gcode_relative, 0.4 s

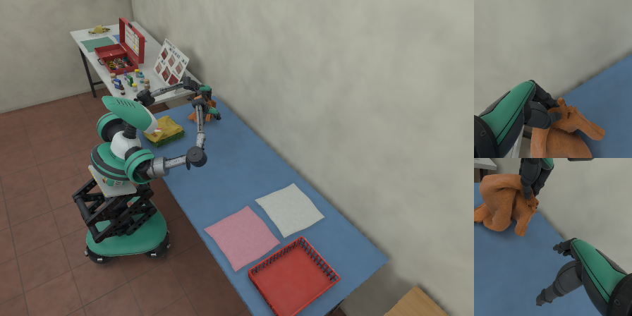R 634 -96 189, 0 -1 -100, 98 18 0, 96, tips 15 -12 123, 21 105 124, 4 106 125, -13 107 122, -28 103 103. L 746 79 216, 25 0 -97, -97 1 -25, 3, tips 15 -34 125, 22 -53 126, 3 -52 127, -13 -48 122, -28 -49 109. Base. Camera -256 -1365 1395, 48 53 -70, 78 -62 7

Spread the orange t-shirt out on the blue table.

T2 G91 G1 X-0.7 Y-0.3 Z1.7 A0.0 B0.0 C0.0 S0.0
